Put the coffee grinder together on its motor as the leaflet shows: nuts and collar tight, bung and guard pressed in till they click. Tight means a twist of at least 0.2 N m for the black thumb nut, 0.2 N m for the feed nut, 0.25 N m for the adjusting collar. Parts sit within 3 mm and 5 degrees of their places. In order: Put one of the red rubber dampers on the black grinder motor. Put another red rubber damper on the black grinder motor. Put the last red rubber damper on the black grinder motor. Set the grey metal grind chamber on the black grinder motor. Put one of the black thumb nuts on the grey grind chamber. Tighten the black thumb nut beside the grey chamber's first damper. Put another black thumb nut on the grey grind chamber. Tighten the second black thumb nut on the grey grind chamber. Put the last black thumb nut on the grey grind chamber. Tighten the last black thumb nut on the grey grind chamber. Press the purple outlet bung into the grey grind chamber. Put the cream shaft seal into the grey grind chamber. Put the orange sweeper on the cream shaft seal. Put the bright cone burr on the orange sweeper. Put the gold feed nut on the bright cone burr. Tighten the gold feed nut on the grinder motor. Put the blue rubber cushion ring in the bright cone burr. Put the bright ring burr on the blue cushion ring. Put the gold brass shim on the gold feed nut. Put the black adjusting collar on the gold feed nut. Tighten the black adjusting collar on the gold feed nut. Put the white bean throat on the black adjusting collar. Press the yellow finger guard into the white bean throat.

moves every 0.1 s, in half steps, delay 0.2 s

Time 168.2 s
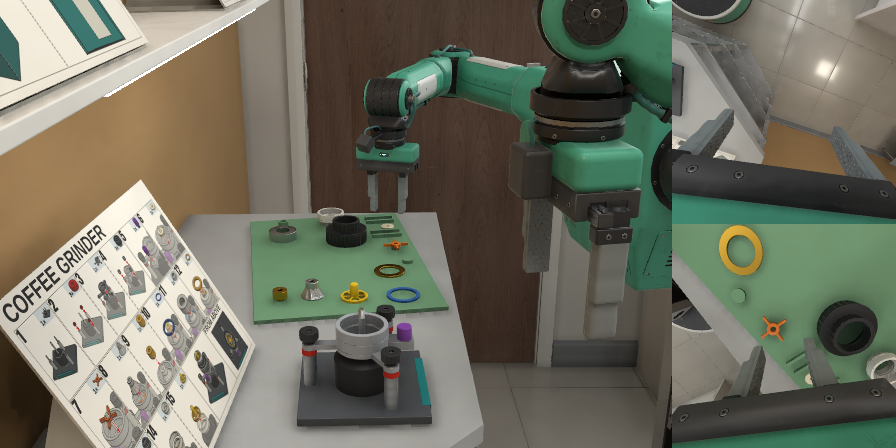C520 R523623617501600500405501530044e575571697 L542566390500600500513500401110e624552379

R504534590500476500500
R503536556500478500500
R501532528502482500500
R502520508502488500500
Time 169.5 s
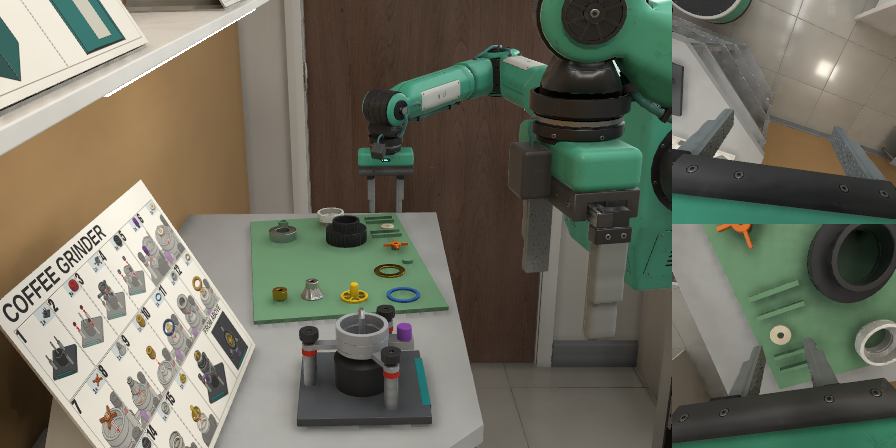C520 R524633640501600501400500505044e593572701 L542566390500600500513500401110e624552379

hold
R504510498
R508522496
R506530498
R504530500
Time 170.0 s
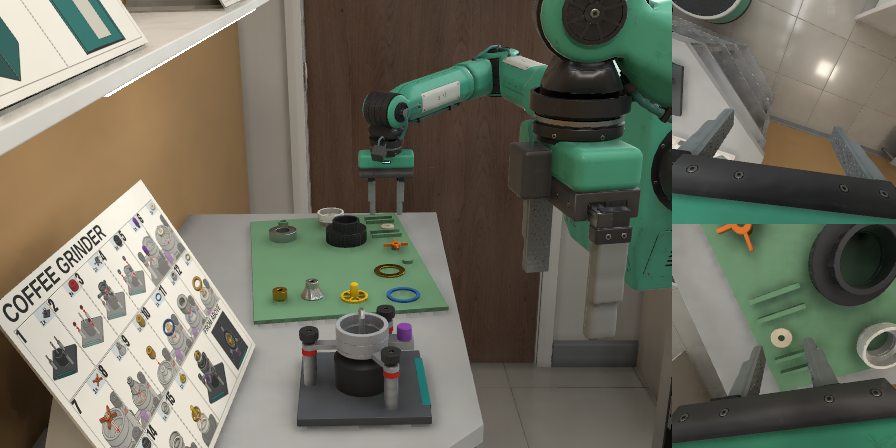C520 R525636639501600501400501505044e593572701 L542566390500600500513500401110e624552379

R502526500
R502516500
R502508500
hold
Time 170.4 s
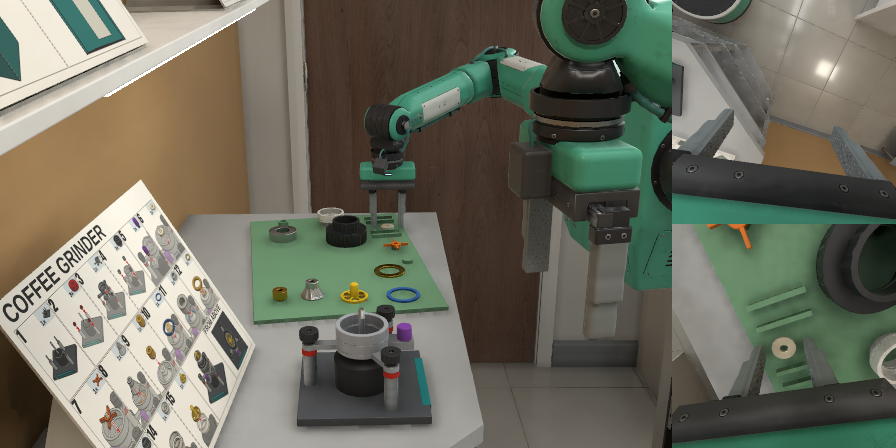C520 R525641639501600501400501505044e592572700 L542566390500600500513500401110e624552379

hold
hold
R502498502500500500479
hold
hold
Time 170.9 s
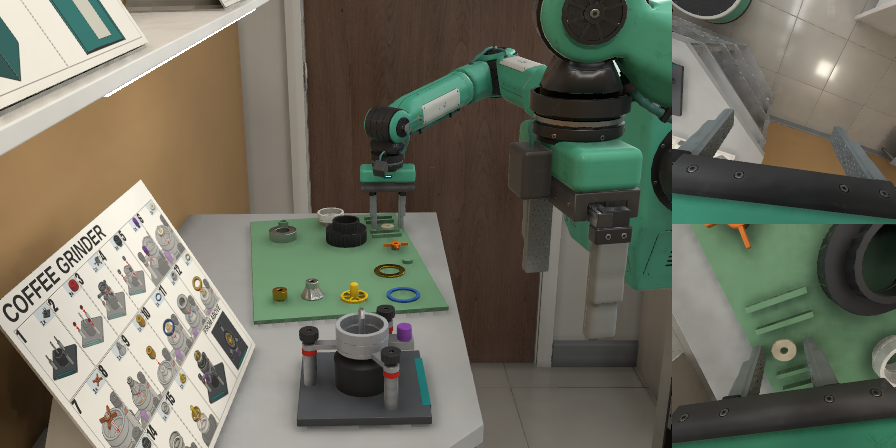C520 R525642639501600501400501505043e592572700 L542566390500600500513500401110e624552379

hold
R502488500
R500468498500500500495
R499444480500498500500
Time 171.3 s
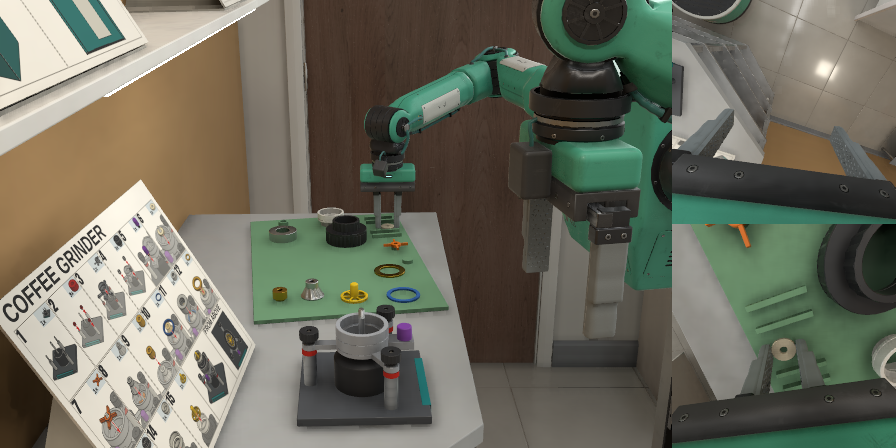C520 R525641639501600501400501505027e592572700 L542566390500600500513500401110e624552379

R494424452
R492428418500496500500
R487448391500496500500e389490473 Le498500500
R484468375498496500500e368484460
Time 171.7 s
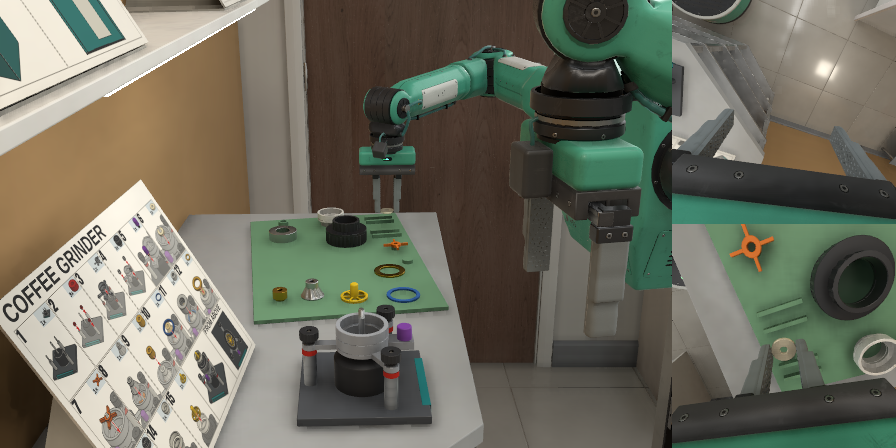C520 R524628630500600501400500503027e584572699 L542565390500600500513500401110e624552379

R484478371498496500500e360484445
R486482369498496500500e359488431
R486482371498496500500e364484417
R486482369498494500500e370480408
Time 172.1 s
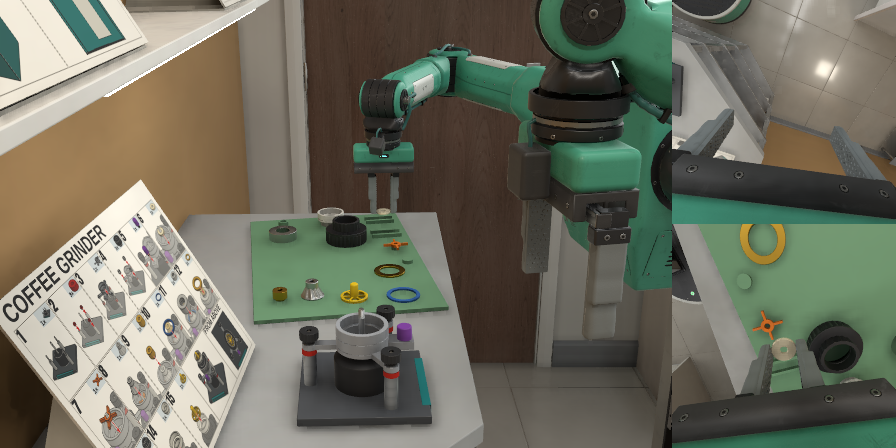C520 R520622604501600501400501501027e556569688 L541566390500600500513500401110e624552379

R486482369498494502500
R486482371498496502500
R486480371498496500500
R486482371498494500500
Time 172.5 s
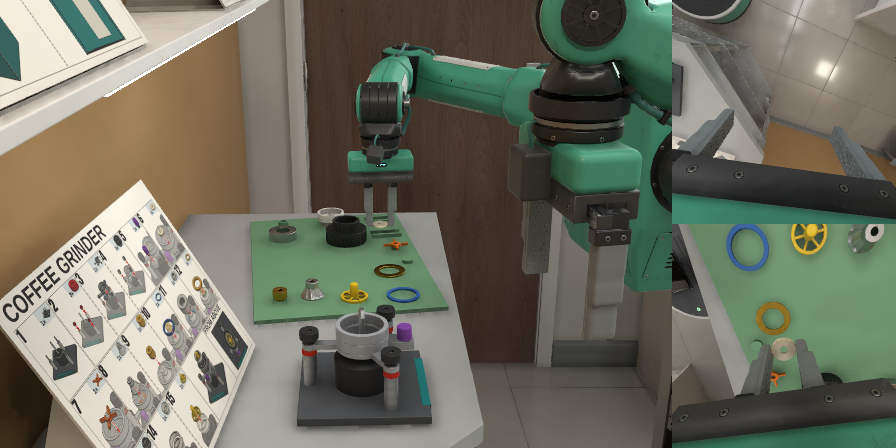C520 R517619576500600501400500497027e530565667 L542566390500600500513500401110e624552379

R484482371498494500500e424484374
R484482373498494500500e436484371
R486482373498494502500e448484373
R486482373
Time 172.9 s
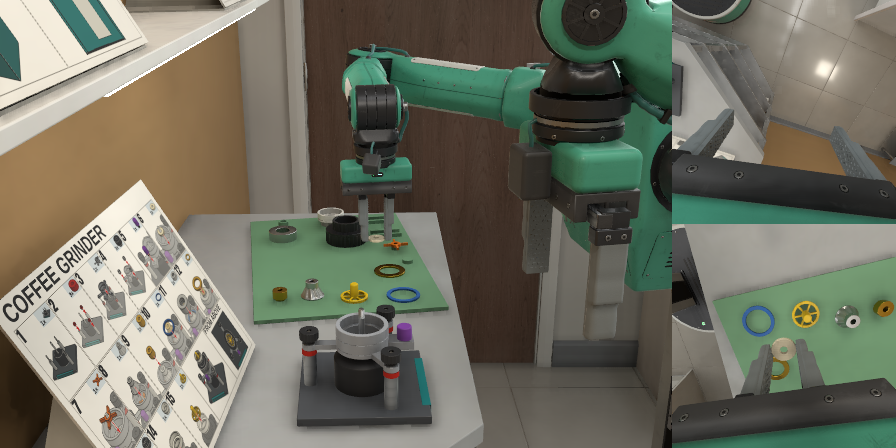C520 R513615549501600501400501493027e514561641 L542566390500600500513500401110e624552379

R484480375498496502500
R484480375500494500500
R484482375
R484482375498496502500
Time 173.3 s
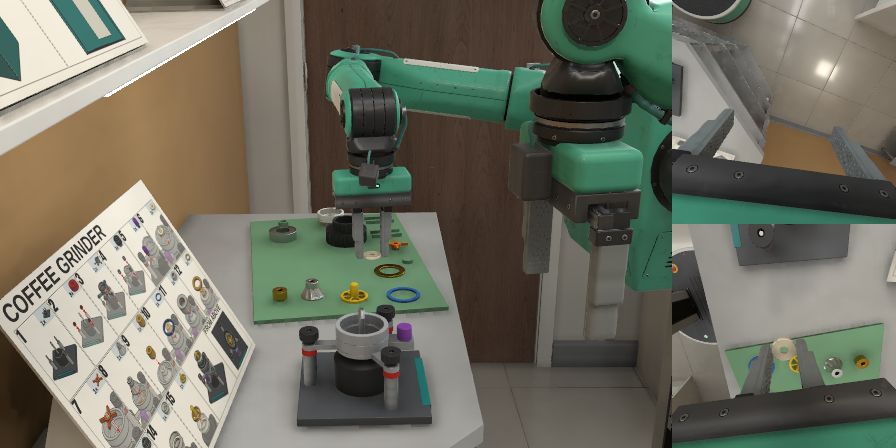C520 R510611522501600501401501490027e507559614 L542566390500600500513500401110e624552379

R484482375498496502500
R485486387498496502500
R487492403498496502500
R487498429
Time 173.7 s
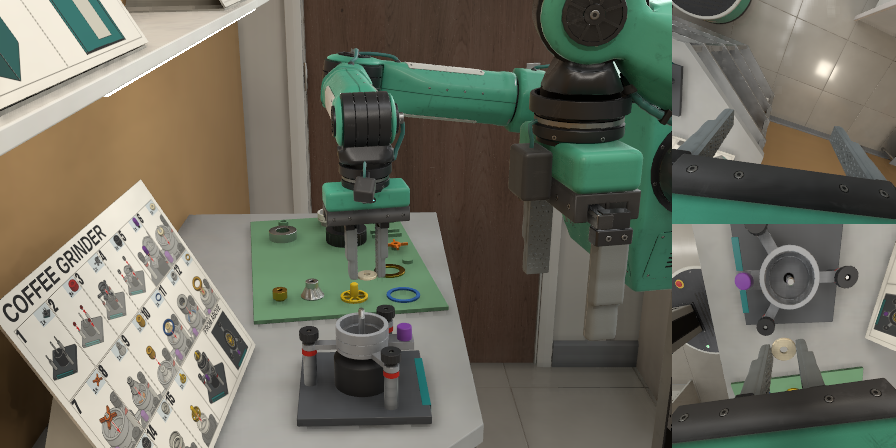C520 R507608496501600502401501487027e507557588 L542566390500600500513500401110e624552379

R490506455498496500500
R495510480
R498506496
hold
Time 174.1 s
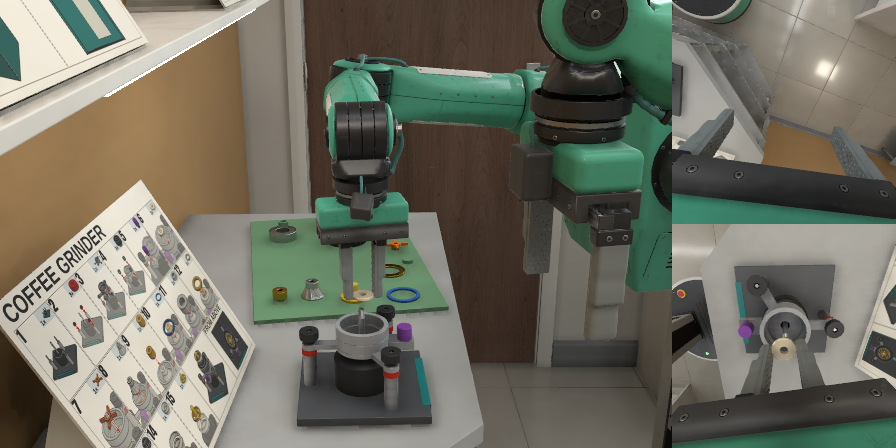C520 R505609484501600501401501484027e509558577 L542566390500600500513500401110e624552379

hold
hold
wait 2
R502498506
hold
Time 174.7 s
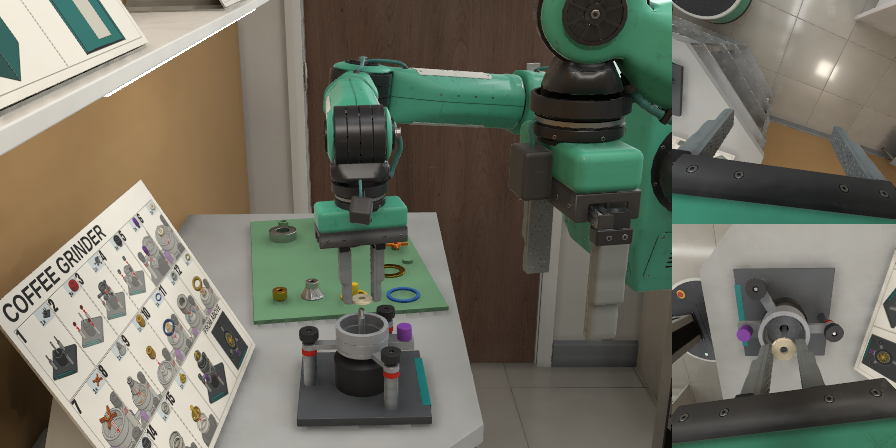C520 R505610484501600501401501484027e509558577 L542566390500600500513500401110e624552379

hold
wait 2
R502500500
R502504500500500502500
R502508502
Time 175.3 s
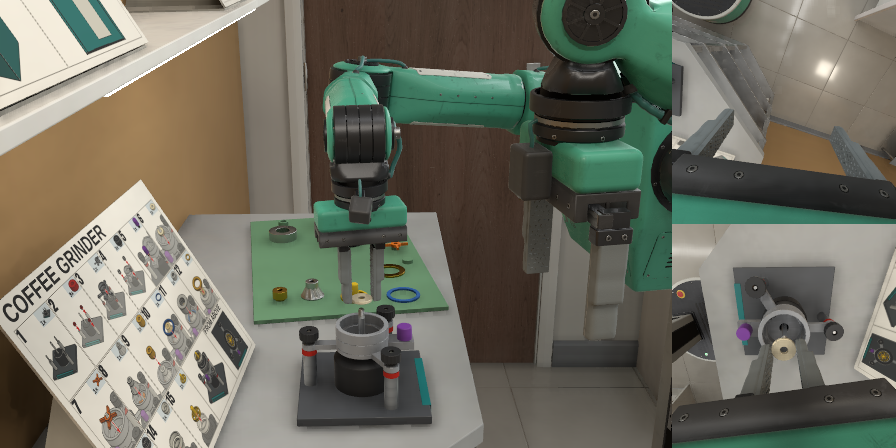C520 R505610485501600501401501485027e509559577 L542566390500600500513500401110e624552379

R502510502
R502510502
R502510502
R502510504
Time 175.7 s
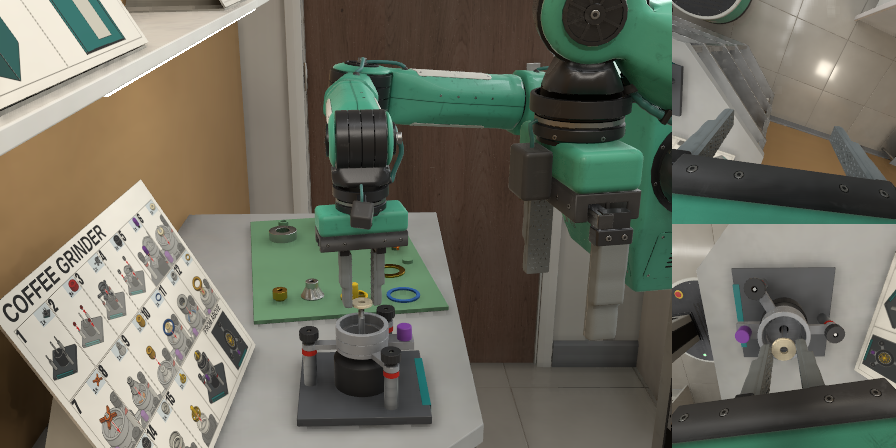C520 R505612484500600501401500484027e509560577 L542566390500600500513500401110e624552379

R502508504
R502510502
R502510502
R502510502
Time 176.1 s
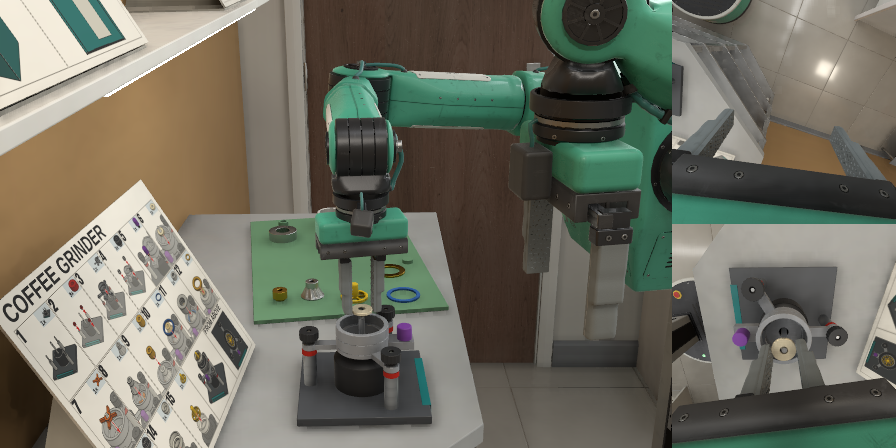C520 R504614485500600501401500485027e509561577 L542566390500600500513500401110e624552379

R502508502
R502508502
R502510502
R502512502
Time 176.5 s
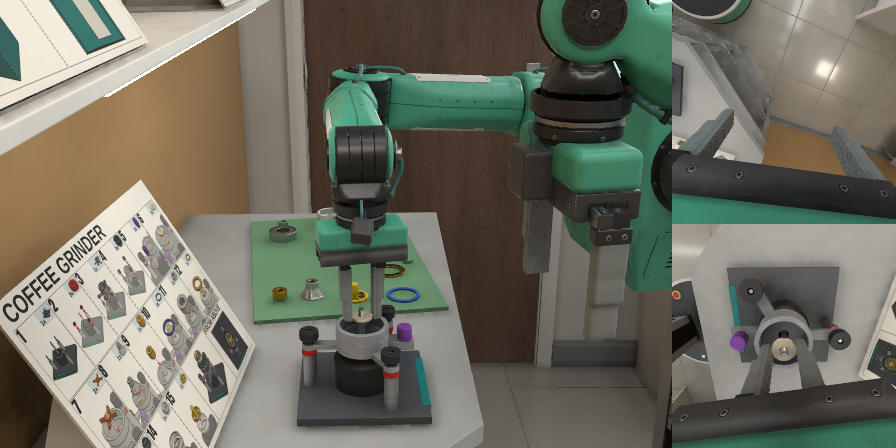C520 R504616484500600501401500485027e509562577 L542566390500600500513500401110e624552379

R502510502
R502510502
R502508502
R502508502
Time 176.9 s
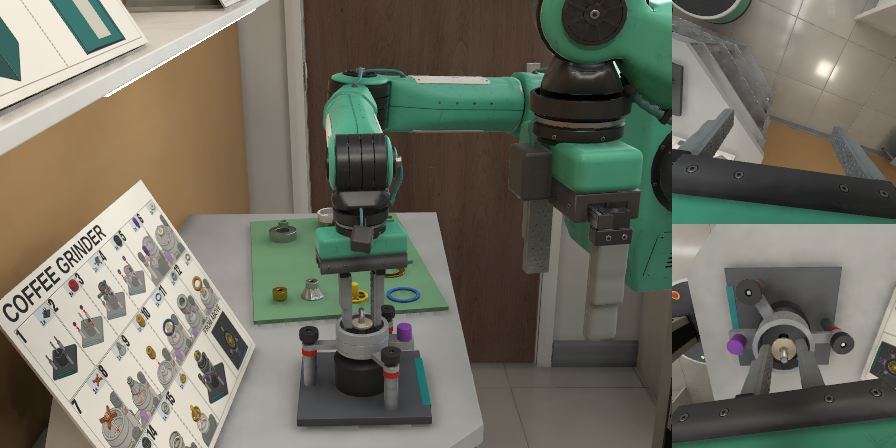C520 R504619484500600501401500485027e508563577 L542566390500600500513500401110e624552379

R502508502
hold
hold
hold
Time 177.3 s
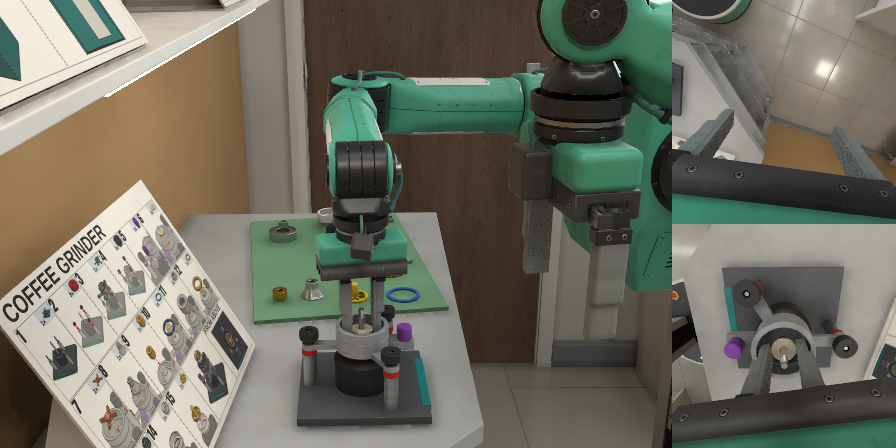C520 R504621484500600501401500485027e508564577 L542566390500600500513500401110e624552379

R502498502500500500514
R502498502500500500504
hold
hold
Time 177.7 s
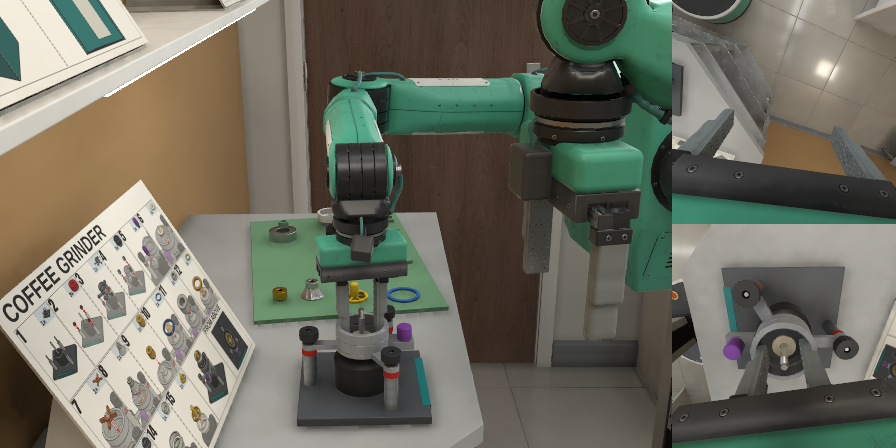C520 R504621484500600501401500484031e508564577 L542566390500600500513500401110e624552379

R502486502
R502466504
R505442516500498500500
R508424538500494500500
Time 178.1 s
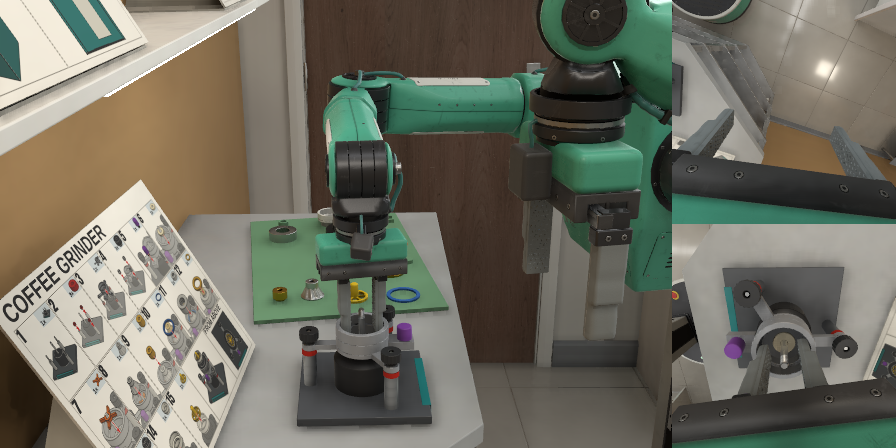C520 R504618484500600501401500484031e509563577 L542566390500600500513500401110e624552379

R515436571500488500500
R519470607500486500500
R524502629500484500500
R524516635500482498500
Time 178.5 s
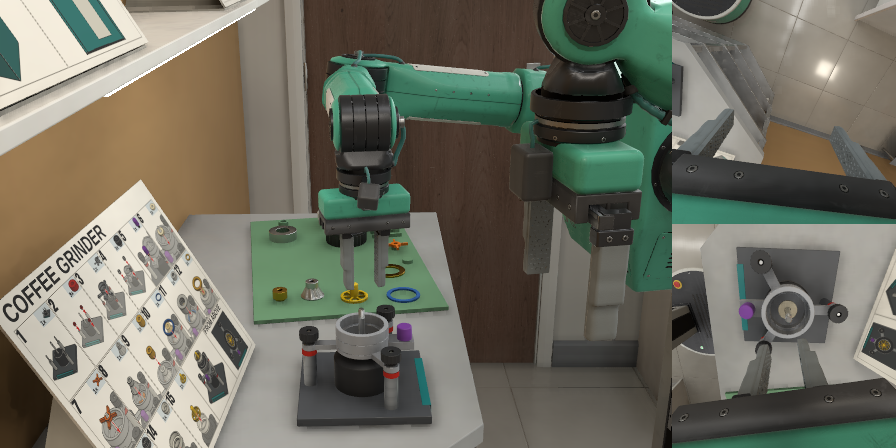C520 R507607497500600501403500478031e507557590 L542566390500600500513500401110e624552379

R526520633500480498509
R526524633500480498500
R528524635500478498500
R526522635502478498500
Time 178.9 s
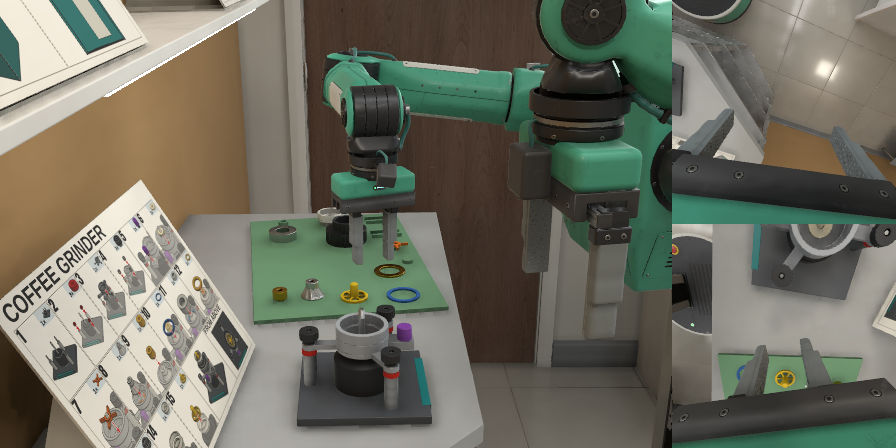C520 R512611525500600500406500465040e507561617 L542566390500600500513500401110e624552379

R526522635502476500500e540516626
R526522635502476500500e552512629
R526522633500476498500
R526524633502478498500
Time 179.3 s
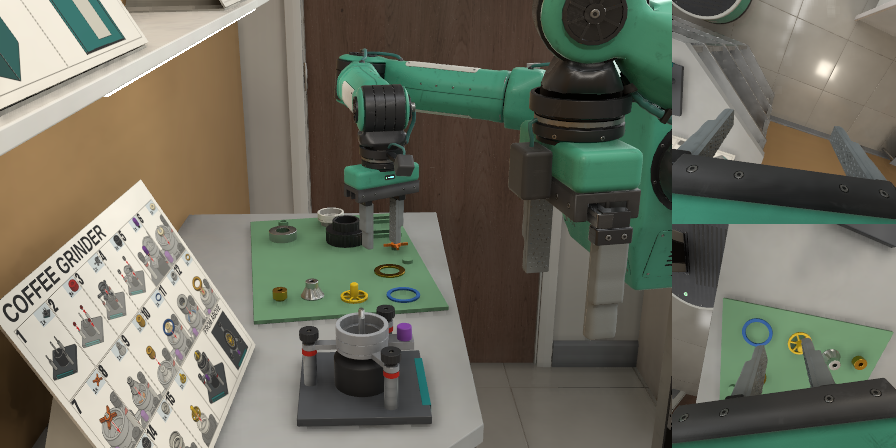C520 R517615552500600500414500450040e515564645 L542565390500600500513500401110e624552379

R526522635502478500500
R526522637502478500500
R526522633502478500500
R526524631502480498500
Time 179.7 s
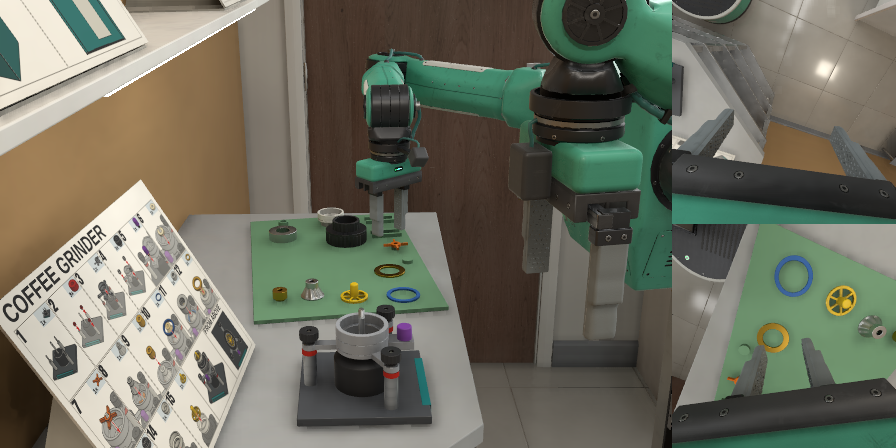C520 R522620579500600500423500436040e534569671 L542566390500600500513500401110e624552379

R522528619502482498500
R519534597500484500500
R513540569500484500500
R506536536502486500500
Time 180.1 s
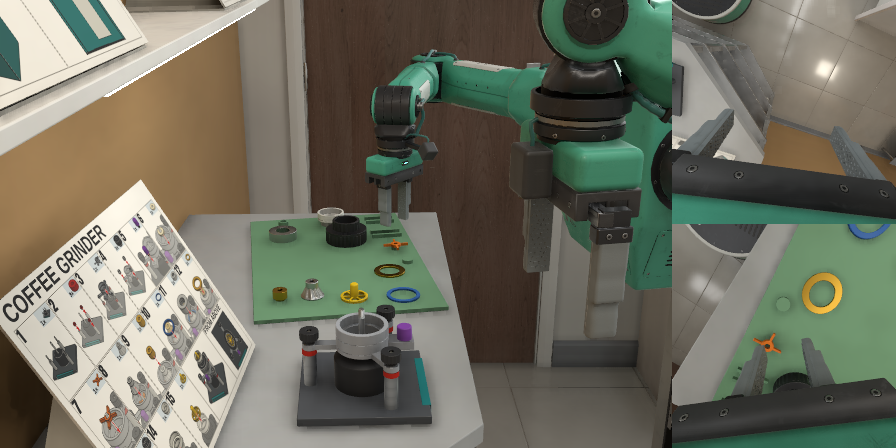C520 R526626603500600500432500426040e559572690 L542565390500600500513500401110e624552379

R503526514502490500500
hold
hold
hold
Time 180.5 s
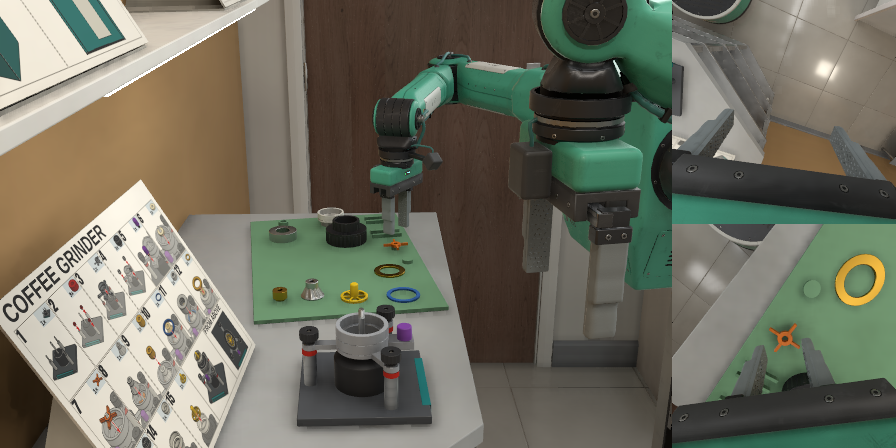C520 R527632608501600500438500422040e564574693 L541566390500600500513500401110e624552379

hold
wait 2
R500500500
hold
hold
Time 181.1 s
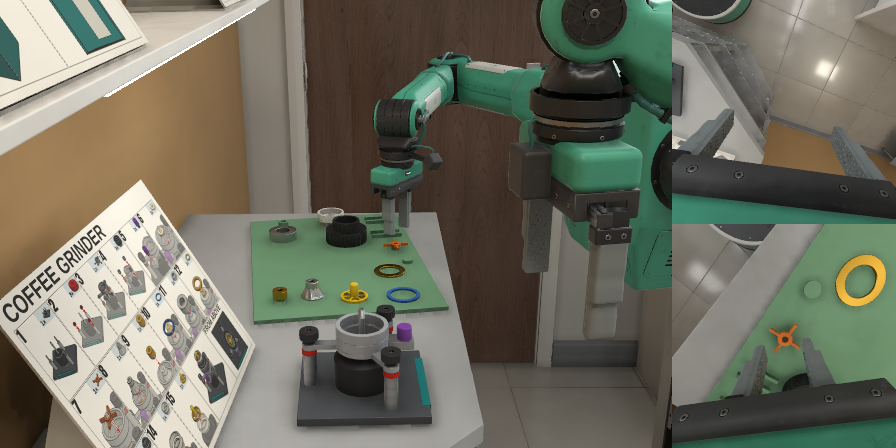C520 R527632608500600500438500422040e564574693 L542566390500600500513500401110e624552379

hold
R502510500e494494498
R500522500500502500500
R500528502
R500528502
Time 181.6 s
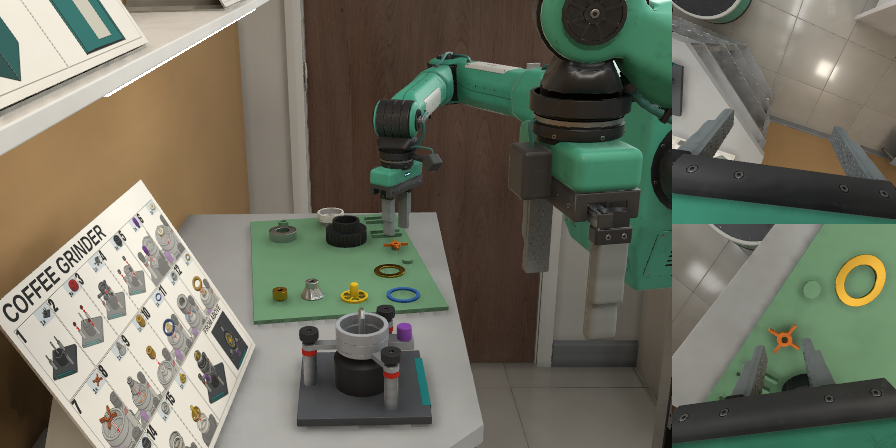C520 R527634608501600500438501422040e564573692 L542566390500600500513500401110e624552379

R502524502
R502516500
R502506500
hold
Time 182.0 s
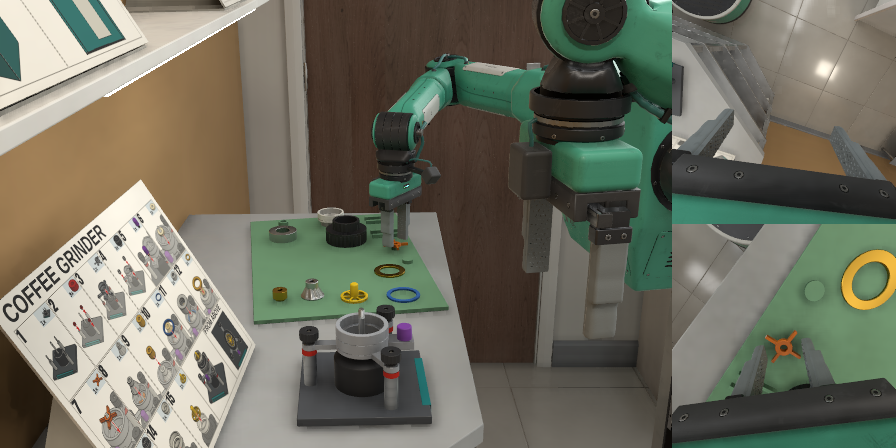C520 R527639608501600500437501422040e563575692 L542566390500600500513500401110e624552379

hold
R502500502500500500479
hold
hold
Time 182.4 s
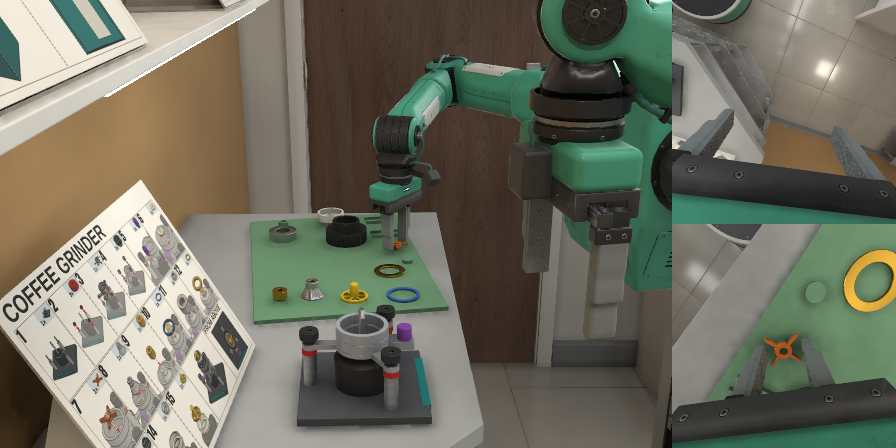C520 R527640608501600500437501422039e563575692 L542566390500600500513500401110e624552379

R502498500
R502488500
R502468498
R499444482
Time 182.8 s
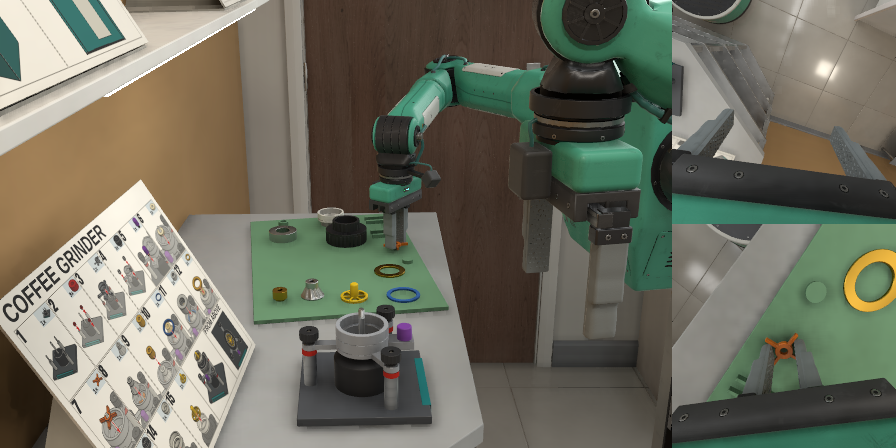C520 R527639608501600500437501422024e563575692 L542566390500600500513500401110e624552379

R494426456
R488428423
R483446397
R480464379e372478406
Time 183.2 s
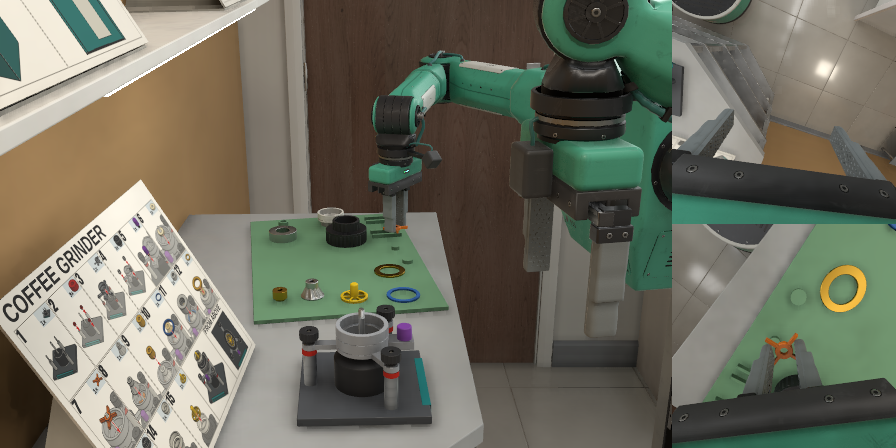C520 R525626599500600500437501422024e553572687 L542565390500600500513500401110e624552379

R480476375
R480478373
R482480373
R480480375
